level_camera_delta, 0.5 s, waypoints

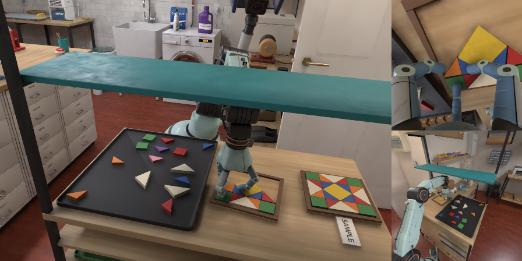R 117 524 648, -3 100 2, 42 3 -90, 43, tips 0 -31 133, 25 14 132, -25 14 133. Base. Camera 547, 2 47 88, 100 -4 0

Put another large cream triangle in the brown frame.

R489489502500500500505t500499500i502501500m498501500 B500500500
